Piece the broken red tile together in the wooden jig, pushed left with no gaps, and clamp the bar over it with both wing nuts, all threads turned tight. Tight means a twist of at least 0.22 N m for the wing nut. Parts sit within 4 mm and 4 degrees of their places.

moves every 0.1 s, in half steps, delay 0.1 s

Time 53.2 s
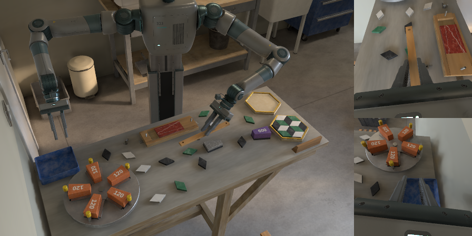C542 R371796539521577439406500466036e332719658 L540825581443574465448500586025e644757657

L358498571500508500500e430572453
L358502571500508500500e418576451
L366508568498506501500e412578457
L376514562499506503500
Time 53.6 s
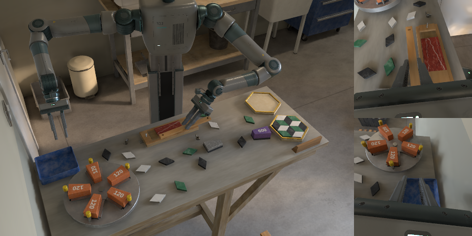C542 R371796539521577439406500466036e332719658 L515825593441574468453500588025e632770649

L409518547
L442522532
L472516517500502500500
hold
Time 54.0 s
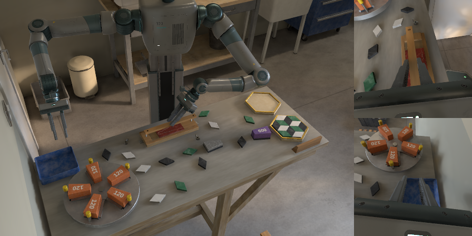C542 R371796539521577439406500466036e332719658 L497829601440574469455500589025e619782645

hold
hold
hold
L503500501
L503502501
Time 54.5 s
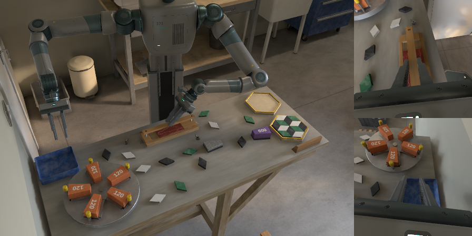C542 R371796539521577439406500466036e332719658 L495830602440574470455500590025e618783645

L503506501
L501508504
L501510504
L501512504
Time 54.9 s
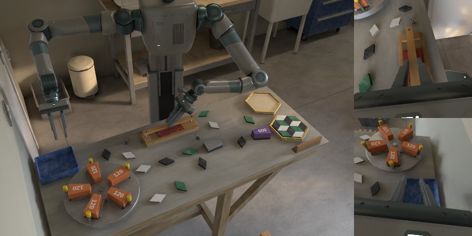C542 R371796539521577439406500466036e332719658 L495831602440574470455500589025e618784645

L501512502
L503512501
L503512501
L503512501
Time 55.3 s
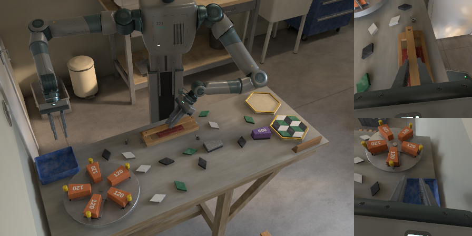C542 R371796539521577439406500466036e332719658 L495834602440574470455500590025e617785646

L501512504
L501512504
L501512504
L501508502
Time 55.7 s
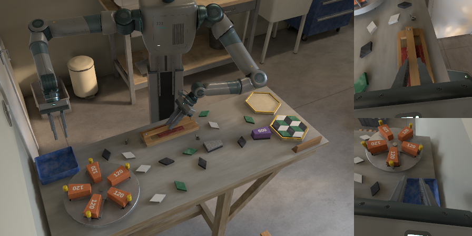C542 R371796539521577439406500466036e332719658 L495836602440574470455500590025e617786647

hold
hold
hold
L503500501500500500515
hold
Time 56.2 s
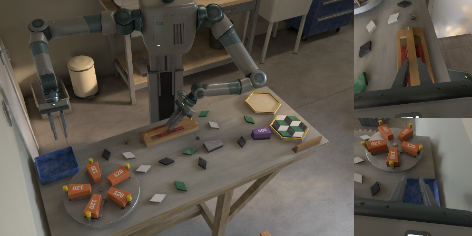C542 R371796539521577439406500466036e332719658 L495837602440574470455500589025e617786648

hold
hold
L501492504e499494492
L505476502499498498500e501488487
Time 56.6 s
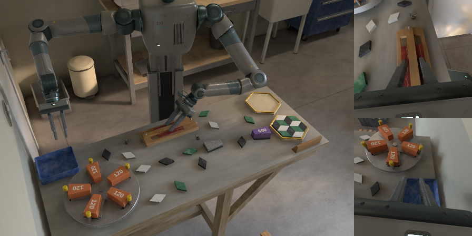C542 R371796539521577439406500466036e332719658 L495837602440574470455500589040e617786648

L514460497502488495500e498488484
L535448486507466486500e486496482
L556448478515442479496e468506474
L575458472522424474500e453512467
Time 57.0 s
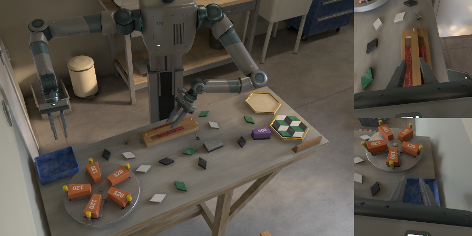C542 R371796539521577439406500466036e332719658 L498832601445577467449500586040e617785645

L583474471528416474500e442514461
L586486473531412475500e440512461
L584496478535412480500e447498454
L583500480536412483500e468462440
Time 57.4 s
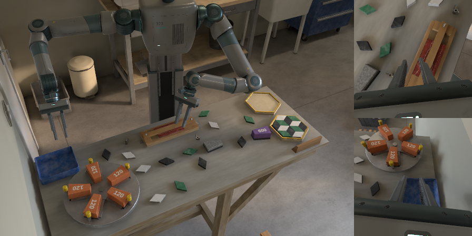C542 R371796539521577439406500466036e332719658 L511827596474589461415499553036e609787640

L580504484539412489500e493428428
L580504484540412493500e510414434
L576512485540414499500e516442464
L571520485538418504500e517478495
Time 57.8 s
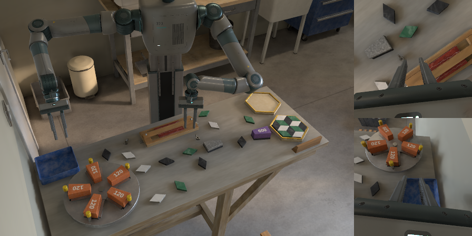C542 R371796539521577439406500466036e332719658 L526828592500598479400499495036e607778630

L562530488533428506500
L543534494524446506500
L523530498513464506500
L509518501506482504500
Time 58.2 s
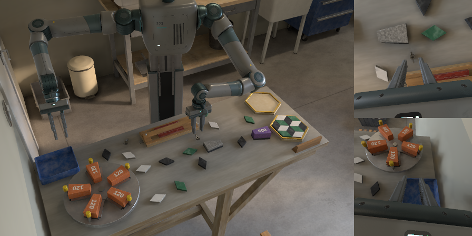C542 R371796539521577439406500466036e332719658 L536832590502600497409500458036e610776630

hold
L501500502
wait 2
L501508502
L501520502
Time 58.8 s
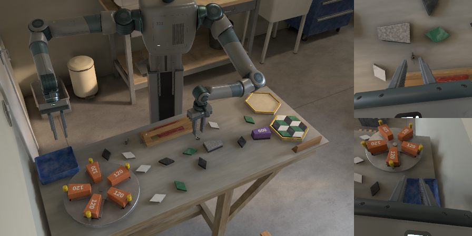C542 R371796539521577439406500466036e332719658 L536835590500600500413500451036e610777632

L501540502
L501552502
L501550502
L501538502
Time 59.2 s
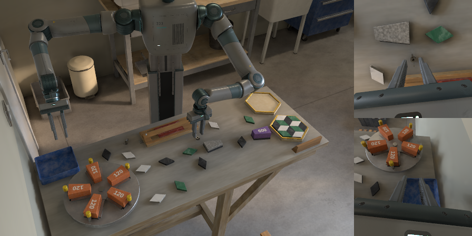C542 R371796539521577439406500466036e332719658 L536841590500600500413500451036e609780633

L501522502
L501512502
hold
hold
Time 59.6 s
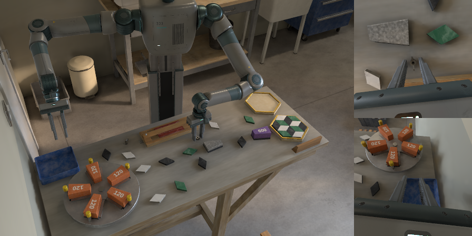C542 R371796539521577439406500466036e332719658 L536846590500600500413500451036e609782635

hold
L501498502499500498473
hold
hold
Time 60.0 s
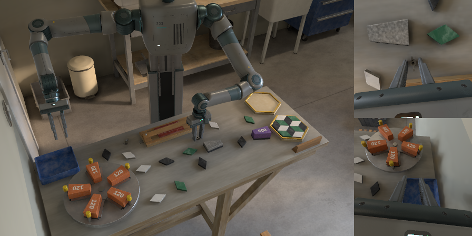C542 R371796539521577439406500466036e332719658 L536846590500600500413500451018e608782635

hold
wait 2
L503482503
L501462504501504502500
L499426513501522502500
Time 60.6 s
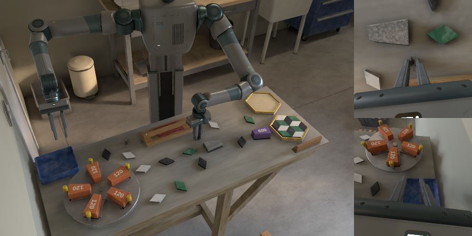C542 R371796539521577439406500466036e332719658 L536846590501600500413501451018e608782634

L493402531500546500500
L483406567500570500500e520444469
L475432605500582500500e521442470
L471470628502584499500e512462482
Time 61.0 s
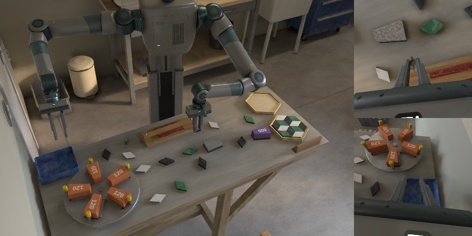C542 R371796539521577439406500466036e332719658 L535832594500600499404500473018e611775631

L470496630503578501500
L476516602504560500500
L484526564503538501500
L494522533502518499500
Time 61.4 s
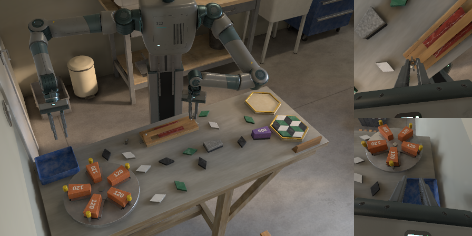C542 R371796540521576439406500466036e332719658 L529829615500600499402500519018e612771629

hold
L500502506500502500500
hold
hold
L501502502
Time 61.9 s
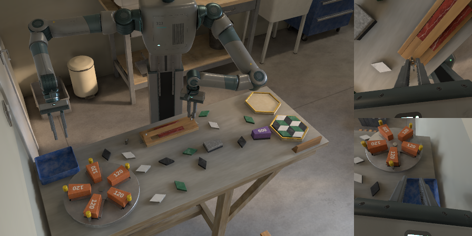C542 R371796539521577439406500466036e332719658 L528832618500600500404500527018e612773630

L500506500
L500510500
L500512500
L501512502
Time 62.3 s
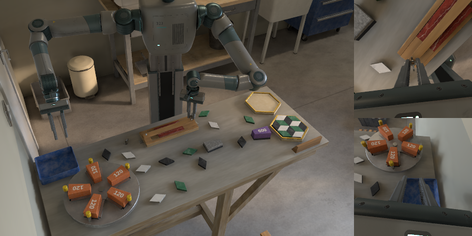C542 R371796539521577439406500466036e332719658 L528833618500600500404500527018e612773630

L501510504
L501508504
L503506501499504503500
L503502501501522502500
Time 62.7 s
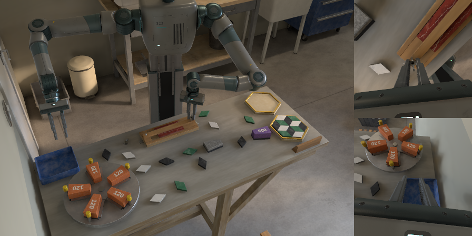C542 R371796539521577439406500466036e332719658 L528835618500600500404500527018e611774631

L501500502500546500500
L501500502500576500500
L501500502500598500500
L501500502500610500500e503452469
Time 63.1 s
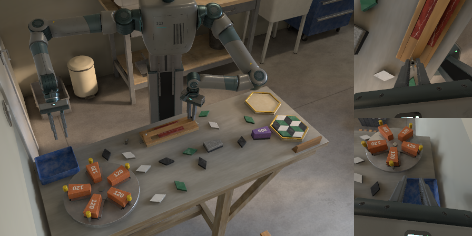C542 R371796539521577439406500466036e332719658 L528835618500600500417500556018e612772629

L501500502500612500500
L501500502500608500500
L501500502500598500500
L501500502500566500500
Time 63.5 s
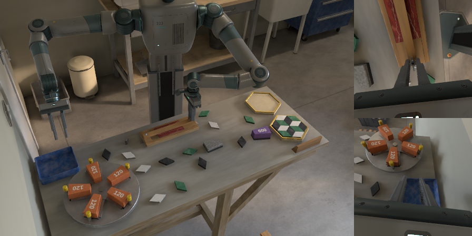C542 R371796539521577439406500466036e332719658 L528835618500600500469500595018e613764624

L501500502500534500500
hold
hold
hold
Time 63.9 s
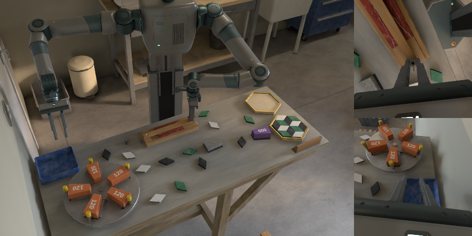C542 R371796539521577439406500466036e332719658 L528835618500600500491500600018e612760622

L501500502500500500534
hold
hold
hold
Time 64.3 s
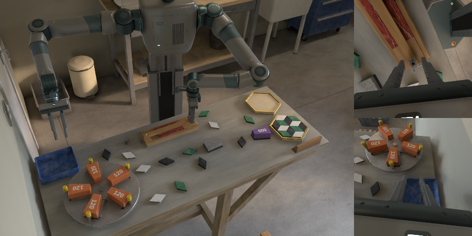C542 R371796539521577439406500466036e332719658 L528835618500600500491500600052e612761622

L507496502500498500500
L528486489500490500500
L550478474500482500500
L551480460498476501500
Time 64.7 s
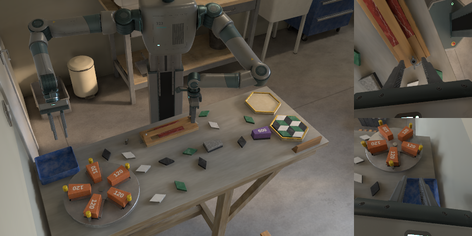C542 R371796539521577439406500466036e332719658 L530834617500600500488500599052e614760623

L537490457498476501500
L509496458500476500500
L486498460500474500500e480498482
L462498468500474500500
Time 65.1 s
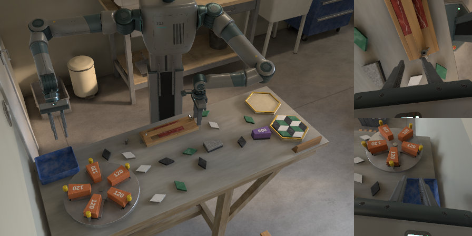C542 R371796540521576439406500466036e332719658 L536833610500600500473500596052e619757626

L447498480498474501500
L449498501498474501500
L463500525498474501500
L487500544498474501500
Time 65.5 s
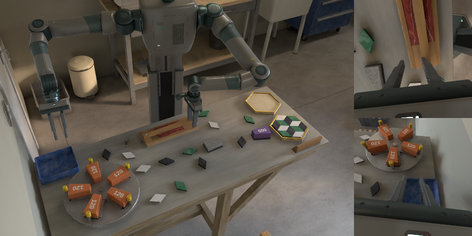C542 R371796539521577439406500466036e332719658 L528833607500600501459500591052e612759621

L507500551498476501500
L535500555500476500500
L555500552500476500500
L564500533502474499500
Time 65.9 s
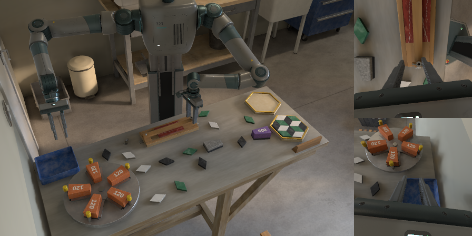C542 R371796539521577439406500466036e332719659 L529833614500600499445501584052e613762623

L559500509502474499500
L545500484502476499500
L529500471500476500500
L502500456500476500500
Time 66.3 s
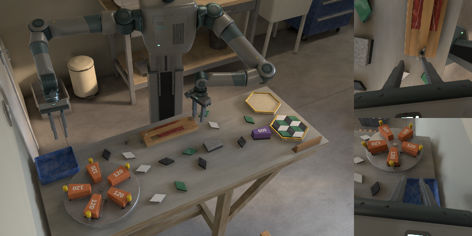C542 R371796540521576439406500466036e332719658 L538833617500600500434500575052e621762631

L477500453500474500500
L460500464500474500500e456506466
L456498481497474499500e456512470
L458498508497476499500e462518481
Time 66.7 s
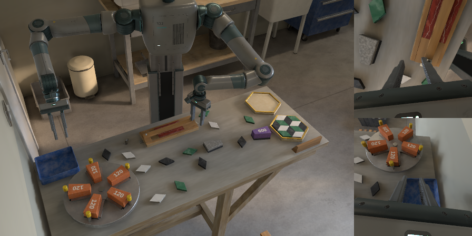C542 R371796539521577439406500466036e332719658 L536833609500600501424499564052e619763628

L469498530498476501500e474524495
L488498552499476503500e494524511
L509500567501474502500e515522526
L530500566500474500500
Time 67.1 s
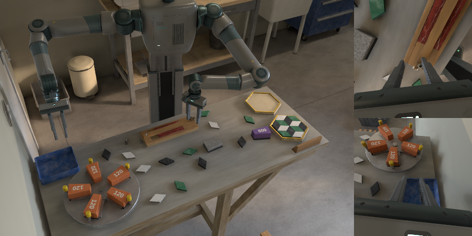C542 R371796539521577439406500466036e332719658 L530833613500600499414500551052e614766627

L544500558502474499500
L551500531500476500500
L552500505500476500500
L537500479502476499500
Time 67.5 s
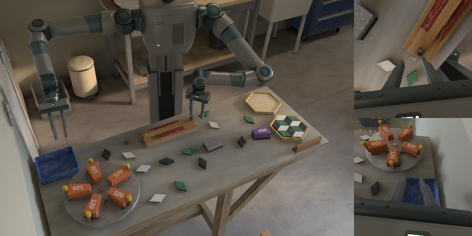C542 R371796540521576439406500466036e332719658 L537833621500600499407500537053e620768633

L521500460502476499500
L499500449500474500500
L485498450500474500500
L468498468497474499500
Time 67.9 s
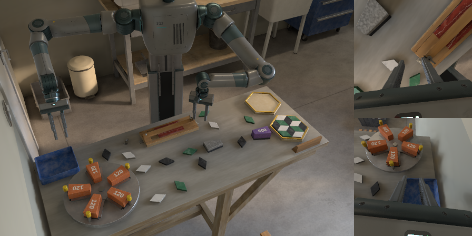C542 R371796540521577439406500466036e332719658 L540833615500600500402500522052e623767636

L458498493497474499500
L459498521498476501500
L469498542498476501500
L482500563501476502500
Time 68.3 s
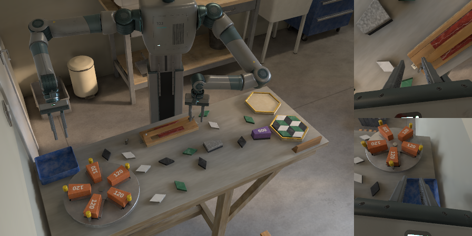C542 R371796539521577439406500466036e332719658 L534833613501600500400501507051e616770632

L497500574501474502500e502526523
L519502570501476502500e521514531
L536500548500476500500e533506534
L544500519502476499500
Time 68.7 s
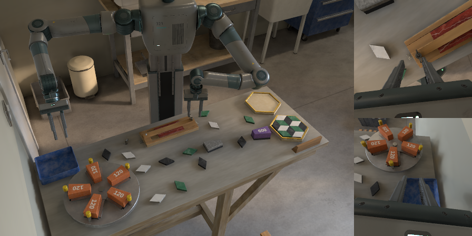C542 R371796540522577439406500466036e332719658 L533833624500600499400500491052e616775635

L542500496502476499500
L535500469502474499500
L525500449500474500500
L505500448499474498500
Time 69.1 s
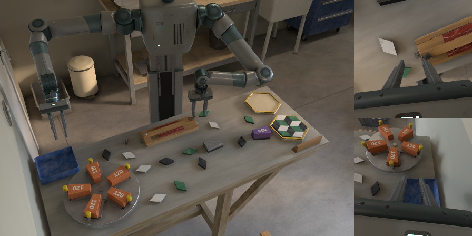C542 R371796540521576439406500466036e332719658 L539833624500600500402500478052e622774640

L486498458497474499500
L466498479500476500500
L459498499498476501500
L454498525498474501500e460520481
